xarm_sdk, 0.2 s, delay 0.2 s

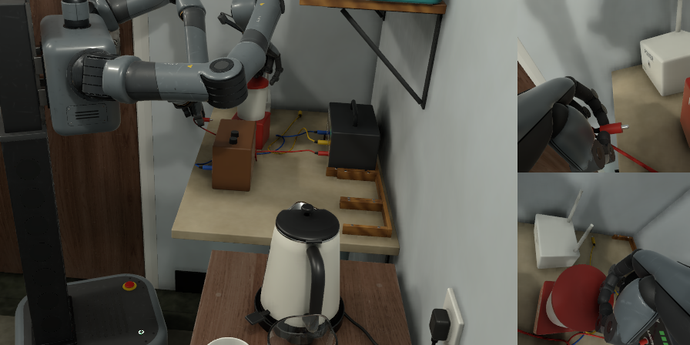R 524 -39 207, -15 -7 -99, 89 43 -16, 0, tips 16 37 107, 24 47 106, 6 44 69, -15 74 121. L 389 72 41, 38 8 -92, -11 -99 -13, 0, tips 18 -34 108, 25 -55 109, 6 -45 63, -14 -43 57. Base. Camera -43 -1591 798, 31 82 -48, 94 -33 5
right.set_servo_cartesian([524.2, -38.8, 207.3, -170.5, -0.3, 115.8])
right.set_gripper_position(0)
right.move_thumb(16.1, 36.6, 107.1)
right.move_index(23.9, 46.7, 106.4)
right.move_middle(5.6, 44.2, 69.1)
right.move_ring(-15.0, 74.1, 120.6)
left.set_servo_cartesian([389.5, 71.6, 41.2, -172.1, -21.6, -9.3])
left.set_gripper_position(0)
left.move_thumb(17.7, -33.7, 107.9)
left.move_index(24.6, -54.8, 108.7)
left.move_middle(5.6, -44.8, 63.2)
left.move_ring(-13.6, -43.2, 56.6)
base.move(0.0, 0.0, 0.0)

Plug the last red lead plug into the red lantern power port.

right.set_servo_cartesian([525.6, -42.4, 187.0, -168.5, 0.4, 115.6])
right.move_thumb(17.1, 40.6, 106.4)
right.move_index(24.2, 48.3, 107.6)
right.move_middle(5.6, 44.2, 69.3)
right.move_ring(-14.7, 74.3, 120.7)
left.set_servo_cartesian([392.3, 71.3, 40.3, -172.1, -21.4, -9.3])
left.move_thumb(22.4, -51.1, 100.3)
left.move_index(23.6, -36.8, 93.7)
left.move_middle(5.6, -44.8, 63.1)
left.move_ring(-13.5, -42.8, 56.6)
